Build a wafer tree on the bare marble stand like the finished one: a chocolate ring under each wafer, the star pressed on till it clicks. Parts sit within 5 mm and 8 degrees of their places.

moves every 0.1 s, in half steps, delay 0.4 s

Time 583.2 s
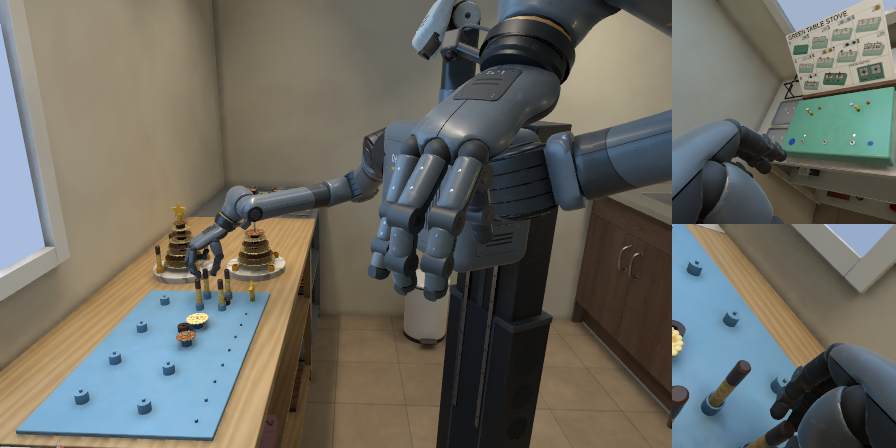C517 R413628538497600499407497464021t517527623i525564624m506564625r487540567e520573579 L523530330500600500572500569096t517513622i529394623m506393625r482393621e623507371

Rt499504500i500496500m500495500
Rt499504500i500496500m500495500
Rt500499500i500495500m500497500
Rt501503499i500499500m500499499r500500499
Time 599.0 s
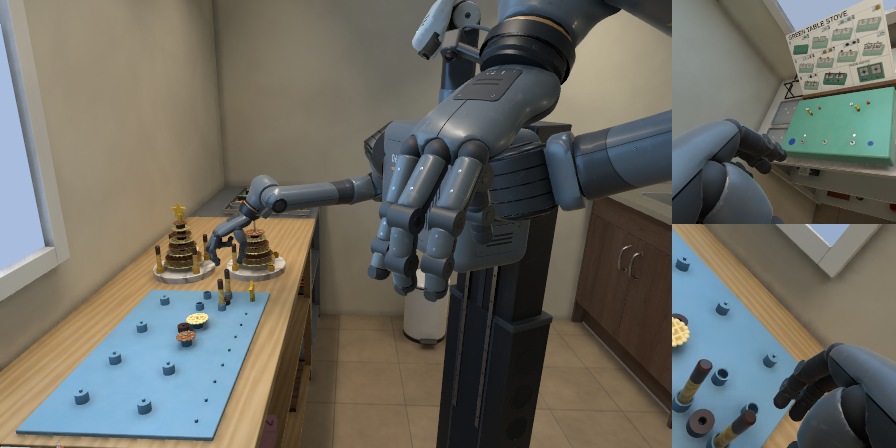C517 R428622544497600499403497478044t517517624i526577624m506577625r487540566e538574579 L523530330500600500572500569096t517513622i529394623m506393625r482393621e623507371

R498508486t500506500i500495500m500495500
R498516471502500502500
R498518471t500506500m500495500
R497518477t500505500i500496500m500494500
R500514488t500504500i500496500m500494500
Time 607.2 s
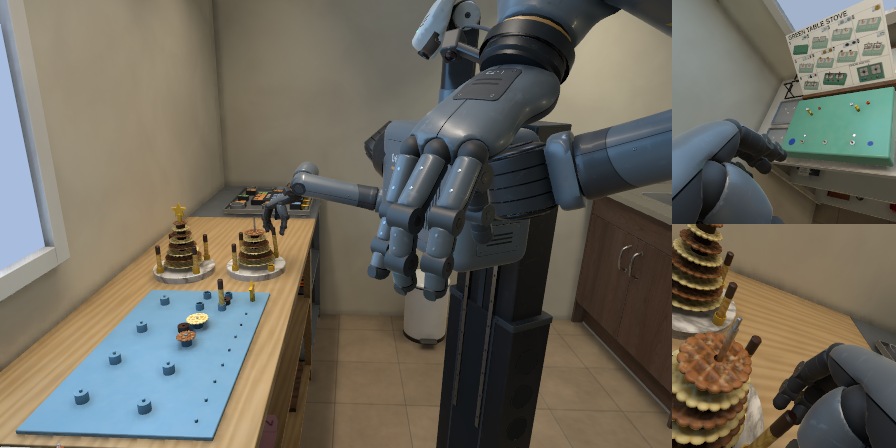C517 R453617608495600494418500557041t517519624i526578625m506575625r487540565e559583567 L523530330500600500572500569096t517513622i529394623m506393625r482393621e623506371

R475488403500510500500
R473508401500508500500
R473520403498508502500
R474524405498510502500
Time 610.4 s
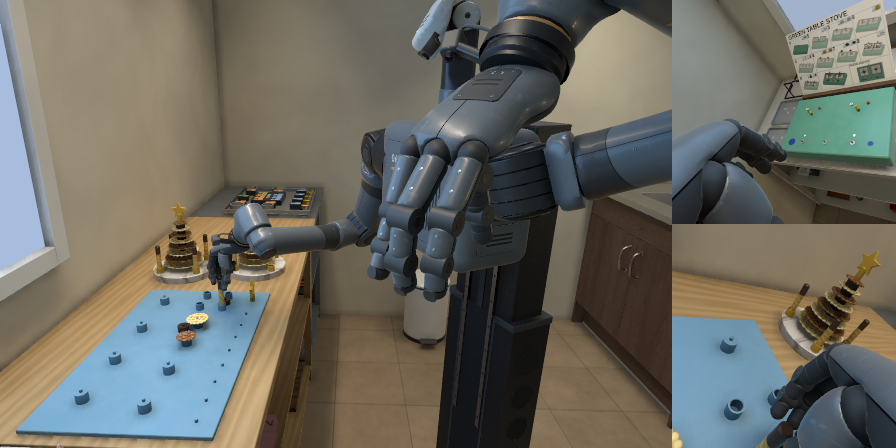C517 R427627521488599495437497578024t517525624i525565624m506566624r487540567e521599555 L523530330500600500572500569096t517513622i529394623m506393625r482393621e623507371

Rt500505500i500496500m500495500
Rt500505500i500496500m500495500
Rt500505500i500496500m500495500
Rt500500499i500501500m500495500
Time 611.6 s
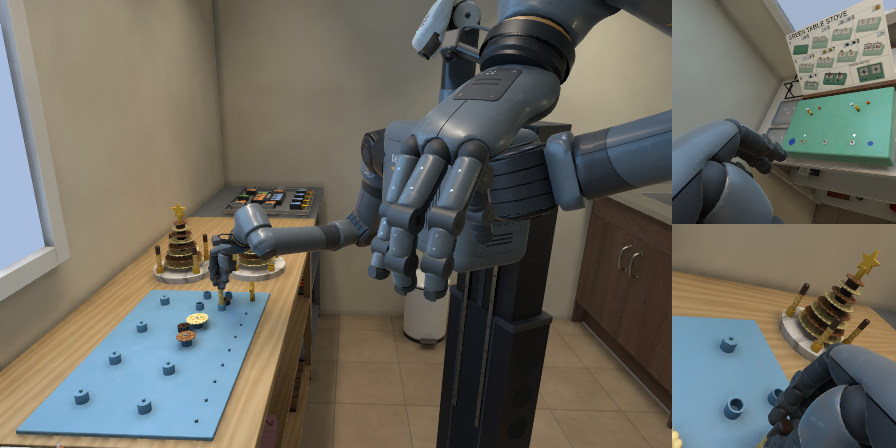C517 R427627521488599495437497578006t517535623i525559624m506556624r487540564e521599555 L523530330500600500572500569096t517513622i529394623m506393625r482393621e623507371

R500474500
R503468507
R514470530502504500500t501504499r500500499
R527474559502510500500e533486525
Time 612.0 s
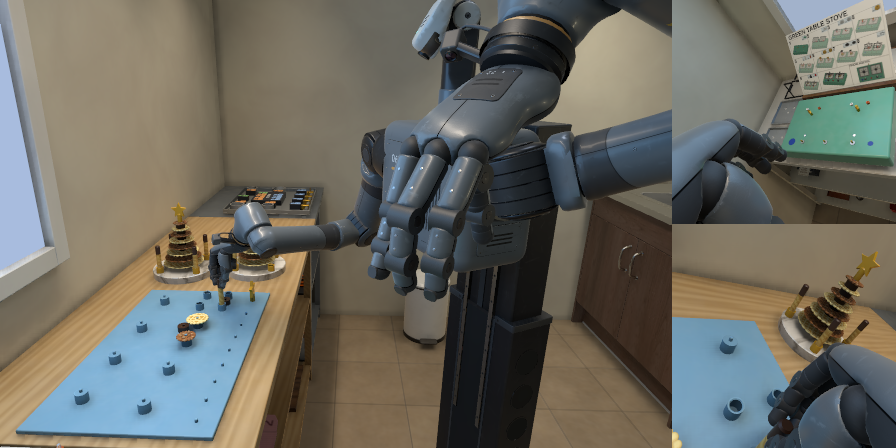C517 R427625521488599495437497578006t516535623i525559624m506556624r487541562e521599555 L523530330500600500572500569096t517513622i529394623m506393625r482393621e623507371

R536482580500520500500e545486525
R541488589500530500500i500497499e546492515
R541492587500534498500r500500499e542496506
R538494583500536498500e536498502
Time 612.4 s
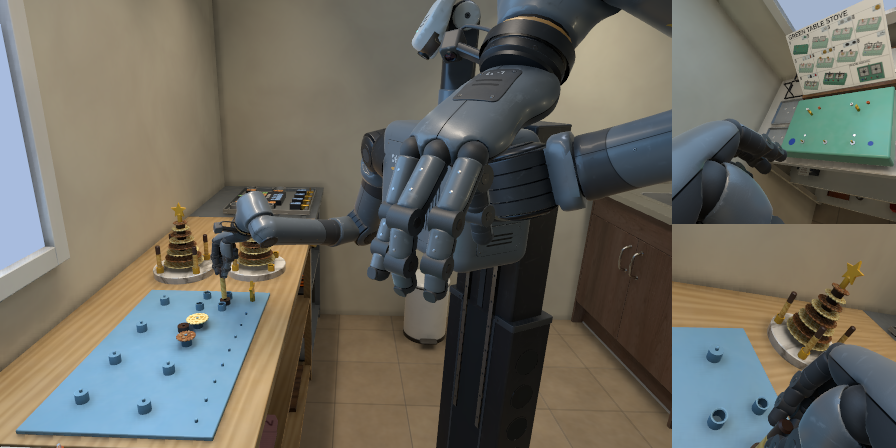C517 R430619528488599496440496580006t517535623i525559624m506556624r487541561e524597558 L523530330500600500572500569096t517513622i529394623m506393625r482393621e623506371

R536496578500536500500e531500499
R534496578500536500500e527500498
R536496580500536500500e523500497
R538498583502536498500e523498497
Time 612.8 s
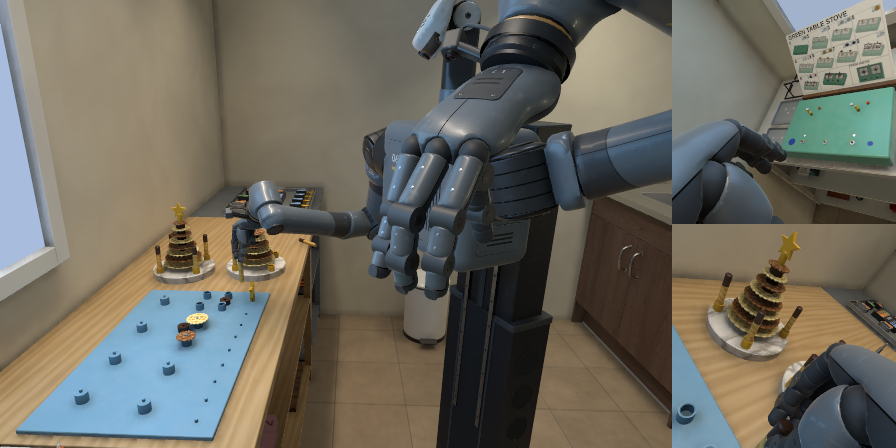C517 R438617547487599498461497592006t517535623i525558624m506556624r487541560e533596560 L523530330500600500572500569096t517513622i529394623m506393625r482393621e623506371

R539498587502532498500e522496499
R539498587500530500500e524496502
R532498570500518500500e524494504
R523500548
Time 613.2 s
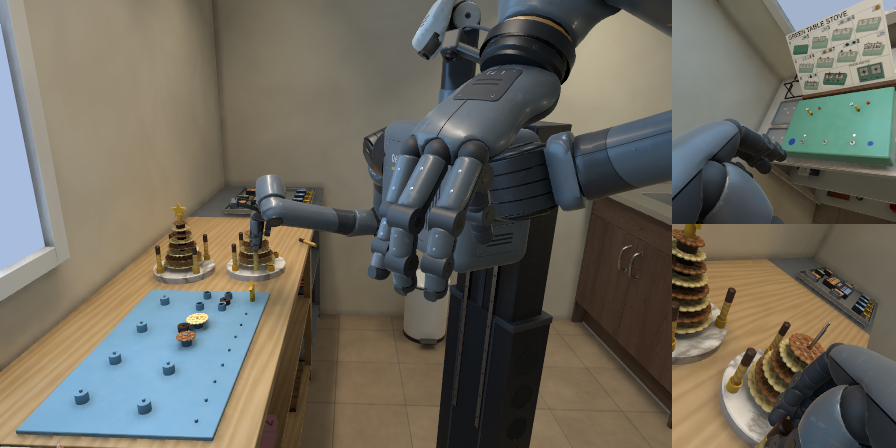C517 R445616563487599501484497599006t517535623i525558624m506556624r487541560e538596560 L523530330500600500572500569096t517513622i529394623m506393625r482393621e623507371

R512502526
R503502509502500500500
hold
hold
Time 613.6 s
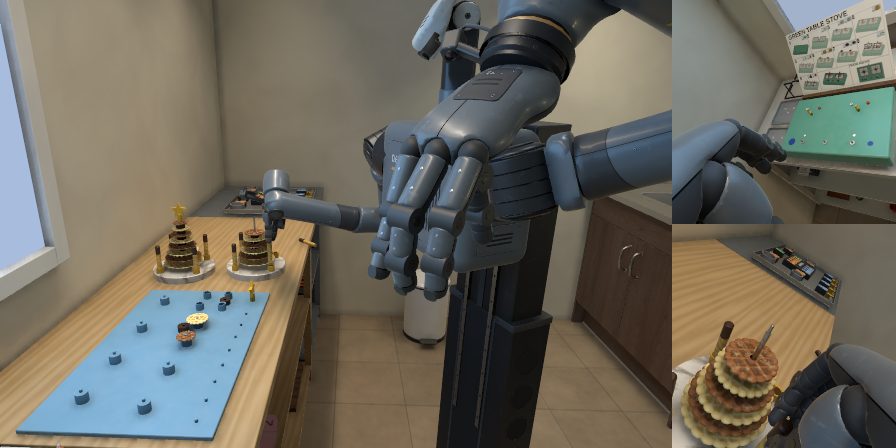C517 R453615581488599503502497600006t517535623i525558624m506556624r487541560e545594560 L523530330500600500572500569096t517513622i529394623m506393625r482393621e623507371

hold
R499502494
R496506489
R494508489502500500500
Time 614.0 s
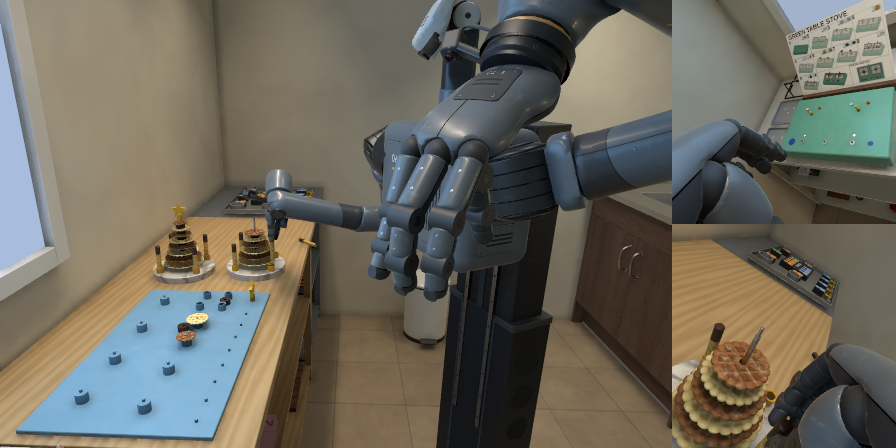C517 R453616582488599504502496600006t517535623i525558624m506556624r487541560e546594561 L523530330500600500572500569096t517513622i529394623m506393625r482393621e623507371

R496508489
R497508493500500502500
R498512498
R500514500
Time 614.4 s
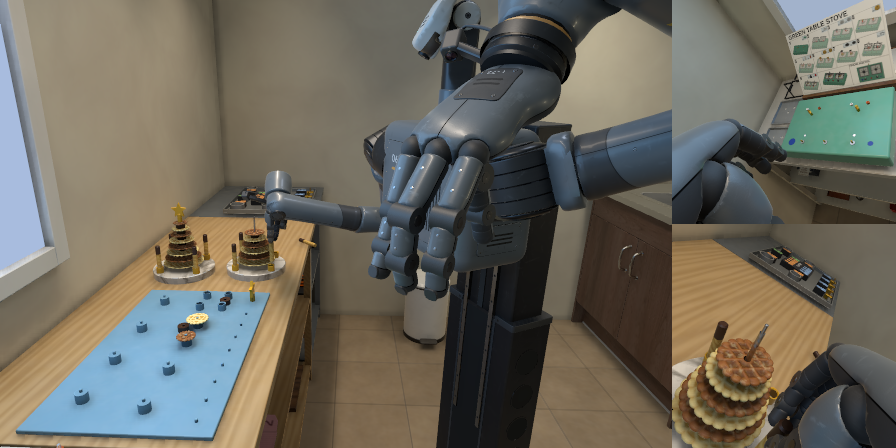C517 R453617581488599504502496600006t517535623i525558624m506556624r487541560e545595560 L523530330500600500572500569096t517513622i529394623m506393625r482393621e623507371

R500516500
R500516500
R500516500
R500514500
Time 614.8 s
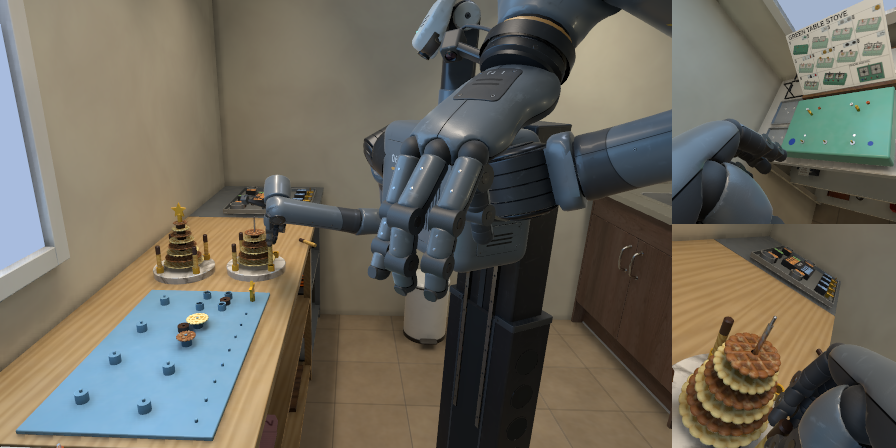C517 R452619580487599504502496600006t517535623i525558624m506556624r487541560e545595559 L523530330500600500572500569096t517513622i529394623m506393625r482393621e623507371

R500512500
hold
hold
hold
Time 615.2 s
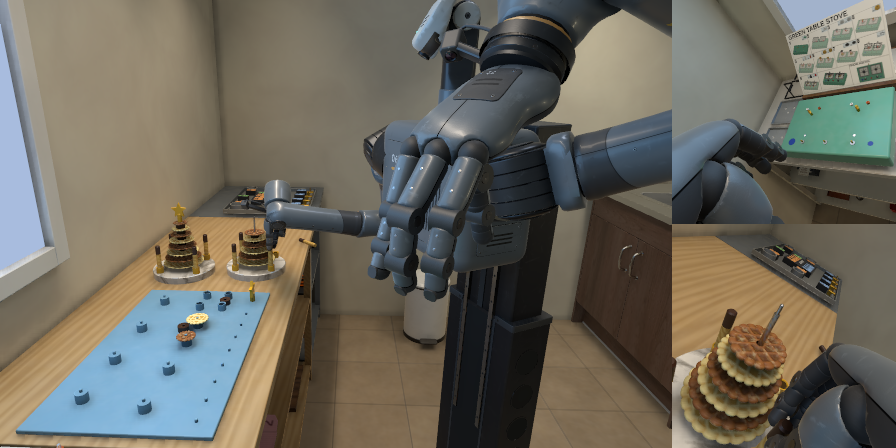C517 R452623580487599504502496600006t517535623i525558624m506556624r487541560e546596558 L523530330500600500572500569096t517513622i529394623m506393625r482393621e623507371

R500500500500502500500t500502500i500498500m500499500
R500500500500504500500t500499500i500499500m500499500
Ri500501500m500501500
Rt500498500i500502500m500502500
Rt500498500i500503500m500503500
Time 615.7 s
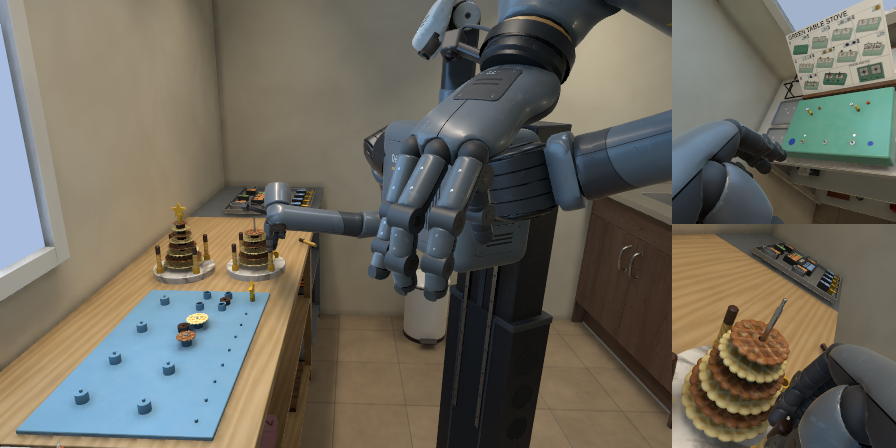C517 R452624580487599504502496600006t517535623i525558624m506556624r487541560e546596558 L523530330500600500572500569096t517513622i529394623m506393625r482393621e623507371

Rt500497500i500503500m500504500
Rt500492500i501509500m500511500r500499503
R506490501r500499504
R519470505500496498500r500499505e519486511
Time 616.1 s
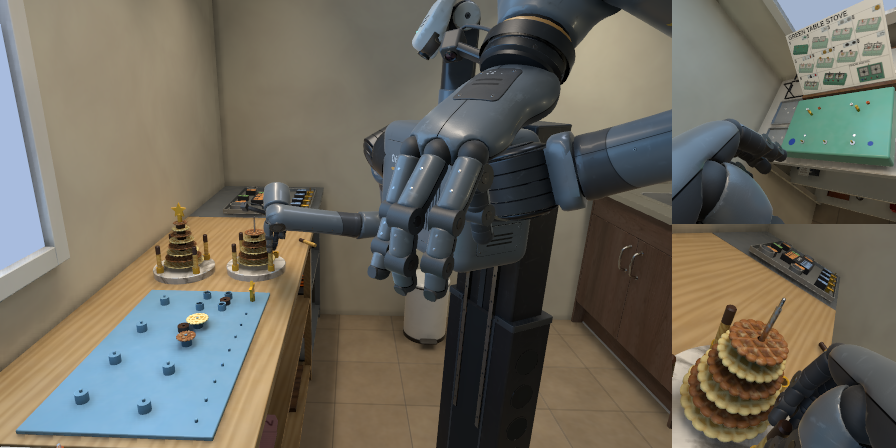C517 R452624580487599505503496600009t517533624i525560625m506557624r487541560e546596558 L523530330500600500572500569096t517513622i529394623m506393625r482393621e623507371

R536452518500488498500r500500504e538474518
R549440534501478496500e557464521
R553436547499470494500e566456518
R552440555499468492500e567452514
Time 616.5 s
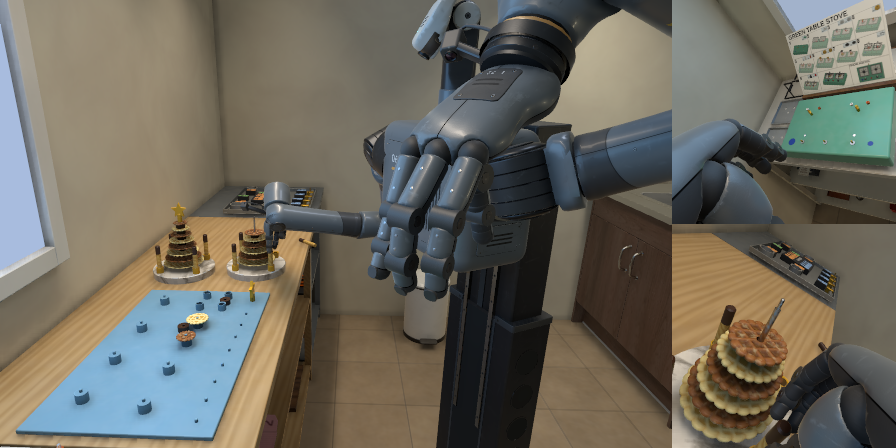C517 R453622580487599505503496600025t516526624i525568625m506567624r487540563e547595559 L523530330500600500572500569096t517513622i529394623m506393625r482393621e623506371

R548448556501466492500
R544452557501466492500e553470496
R543454561501466492500e537490483
R545456564501466492500e519506479
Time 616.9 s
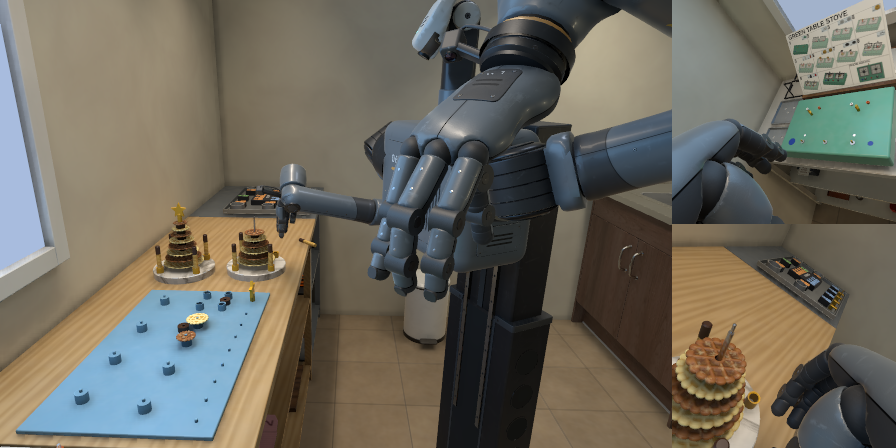C517 R462611587490599503488496599028t516525624i526569625m506569624r487540566e557588562 L523530330500600500572500569096t517513622i529394623m506393625r482393621e623506371

R548454566501468492500e509510483
R550454568501470494500e503504494
R545458562501476494500e507488507
R535466548
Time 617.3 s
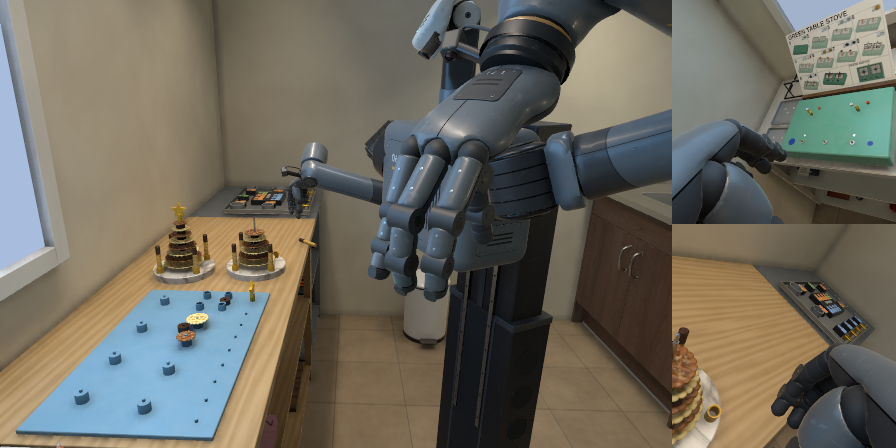C517 R472600600495600500462498593028t516525624i526569625m506569624r487540566e569582562 L523530330500600500572500569096t517513622i529394623m506393625r482393621e623506371

R522478530
R510492512500500500500
R502498502
hold
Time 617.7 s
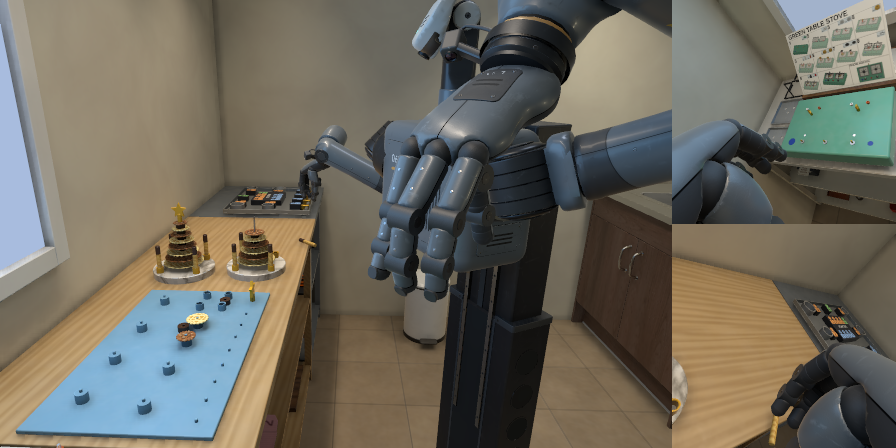C517 R483589616500600500442500581028t516525624i526569625m506569624r487540566e571581562 L523530330500600500572500569096t517513622i529394623m506393625r482393621e623506371

hold
Rt500499500i500501500
Rt500492501i501509502m500492495
Rt500479502i502522502m500482481
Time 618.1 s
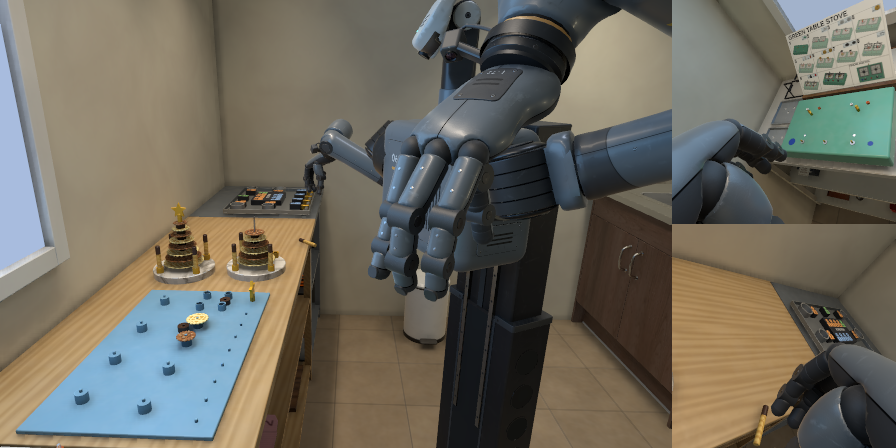C517 R485587619500600500441500581028t516525624i526569625m506569624r487540566e571580562 L523530330500600500572500569096t517513622i529394623m506393625r482393621e623506371

Rt500469499i502528500m500479466
Rt501470497i503527497m500484460
Rm500492473
Rm500499487
Rt500497499m500499494
Rm500500496
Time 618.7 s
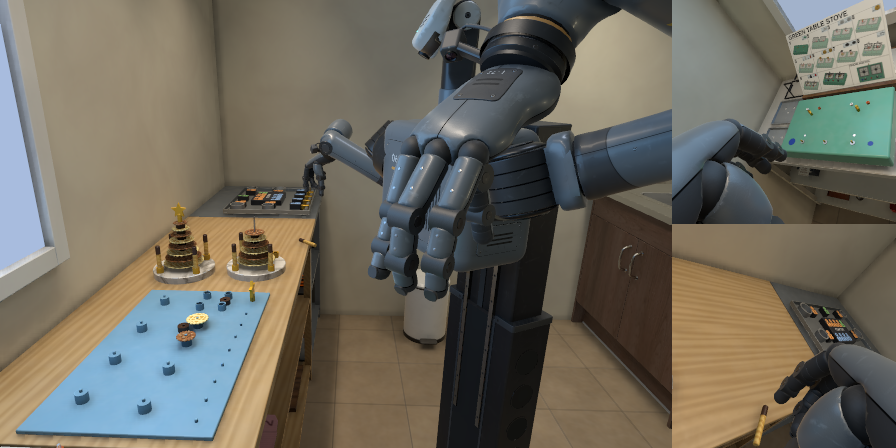C517 R485587618500600500442500581047t516506625i527589627m506551605r487540566e571580562 L523530330500600500572500569096t517513622i529394623m506393625r482393621e623506371

B500500502
B500500509
B500500521
L502500498 B500500533
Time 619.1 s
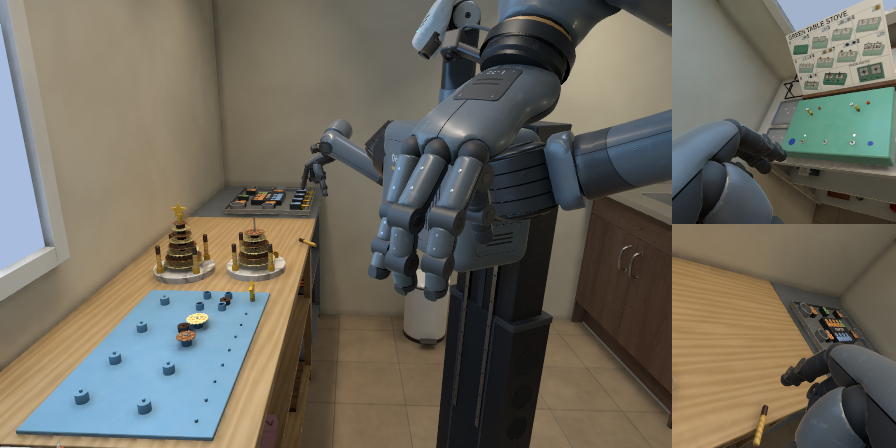C517 R485587618500600500442500581071t517487622i529605624m506544577r487540566e571580562 L523530330500600500572500569096t517513622i529394623m506393625r482393621e623506371

R498498498 B500500544
B500500552
L502500500 B500500560
L502500500 B500500566
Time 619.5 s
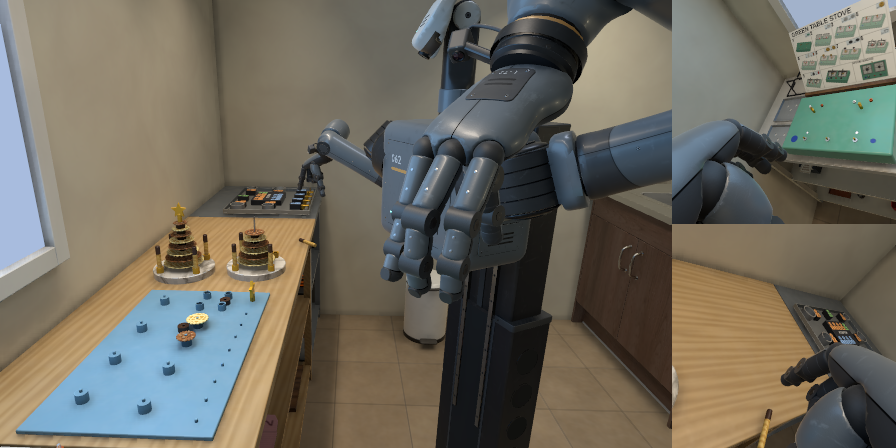C517 R479587615500600500438500579071t517487622i529605624m506544575r487540566e566580562 L528530329500600500569500572096t517513622i529394623m506393625r482393621e628506374

R498500500 B500500571
B501500575
B501500577
R500500498502498500500 B501500578
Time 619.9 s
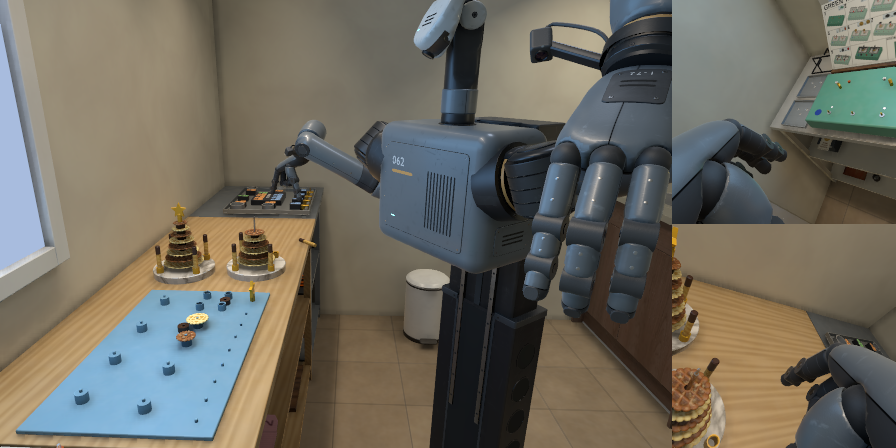C517 R456587598500600500426500567071t517487622i529605624m506544575r487540566e550580560 L553530324500600500556500583096t517513622i529394623m506393625r482393621e645506387

B501500576
R502500500500500500500 B501500573
B501500568
B501500562
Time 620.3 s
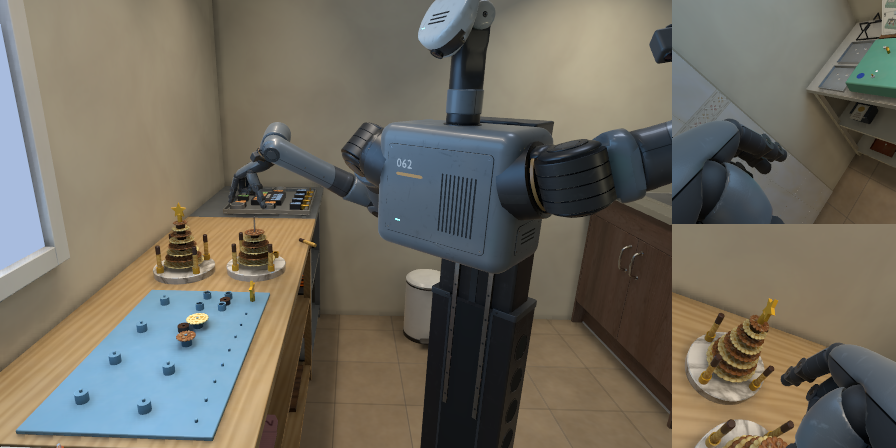C517 R433587573500600500414500551071t517487622i529605624m506544575r487540566e535580556 L583530324500600500539500592096t517513622i529394623m506393625r482393621e658506401

B501500553
R500500502 B501500544
B501499535
L498500500 B501499525
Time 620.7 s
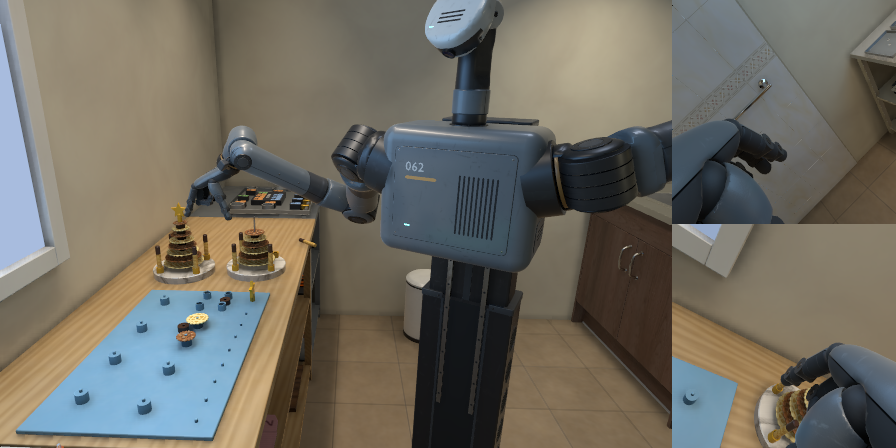C517 R414587540500600501405500530071t517487622i529605624m506544575r487540566e517580546 L616530331500600500517500599096t517513622i529394623m506393625r482393621e672506423

R500500502 B500499513
R499502504 L496500499 B498499503
B490499499
B479500498
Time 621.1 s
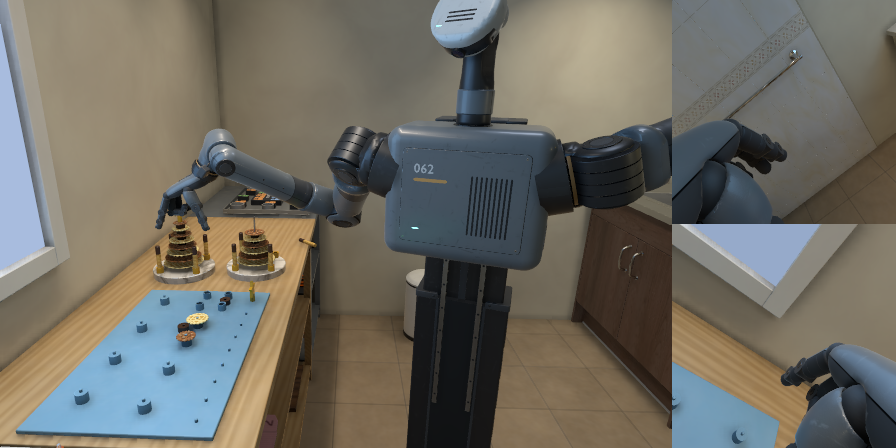C517 R406587517500600501401500516071t517487622i529605624m506544575r487540566e507580538 L636530339500600500503500600096t517513622i529394623m506393625r482393621e678507438

R503498505 L505496507 B467500495
B457500491
B448501492
B442501492
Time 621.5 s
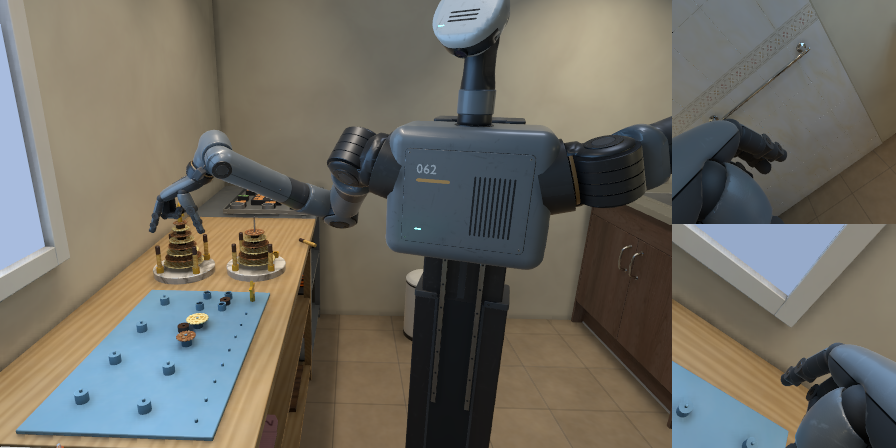C517 R405587513500600501401500513071t517487622i529605624m506544575r487540566e506580539 L640531343500600500499500600096t517513622i529394623m506393625r482393621e681506446

B438501493
B436501495
B437502495
B440502496
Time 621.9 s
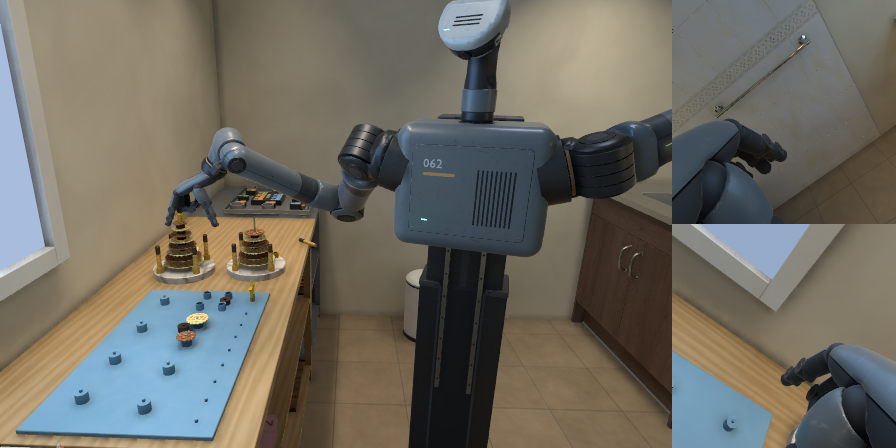C517 R411587530500600501401500513071t517487622i529605624m506544575r487540566e511580554 L647530360500600500499500600096t517513622i529394623m506393625r482393621e686506461

B446502498
B453502500
B462502501
B473502502
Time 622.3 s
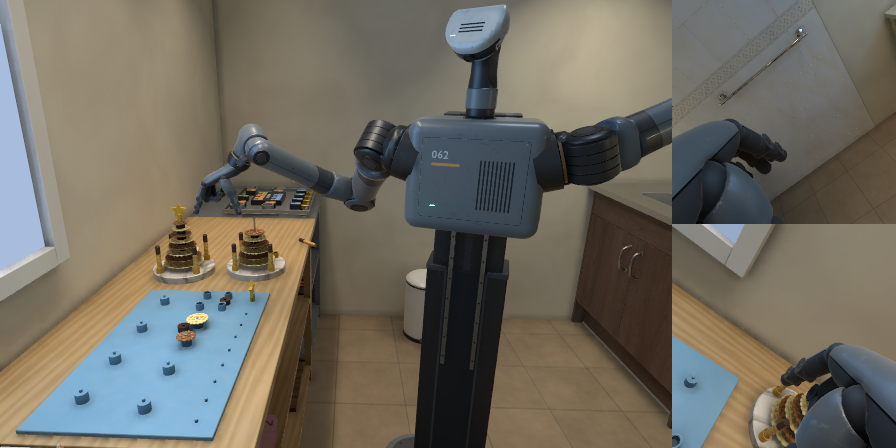C517 R421587558500600500401500513071t517487622i529605624m506544575r487540566e521580581 L656530386500600500500500600096t517513622i529394623m506393625r482393621e695506486

B485502503
B495502501
B500502492
B501502477
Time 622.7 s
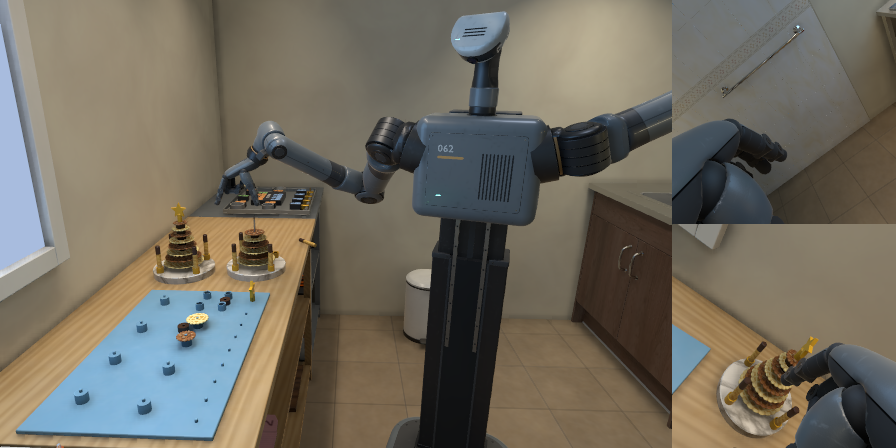C517 R430587581500600500401500514071t517487622i529605624m506544575r487540566e530580604 L663530408500600499501501600096t517513622i529394623m506393625r482393621e703506508

R500500502500502500500 B500502460
L497498504 B500502447
B500501438
R500500502 B500501432
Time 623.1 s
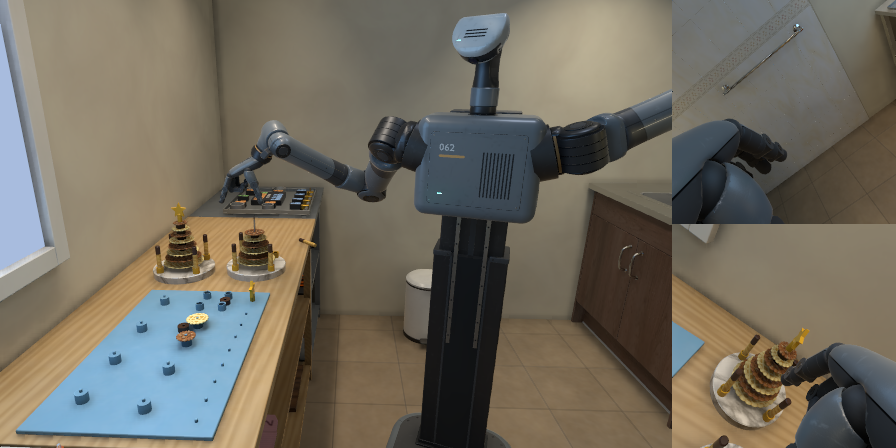C517 R431587584500600501401500515071t517487622i529605624m506544575r487540566e532580606 L662530408500600500502500600096t517513622i529394623m506393625r482393621e703506506

R500500500 B500501428
L498502498 B500501427
B500501429
B500501434
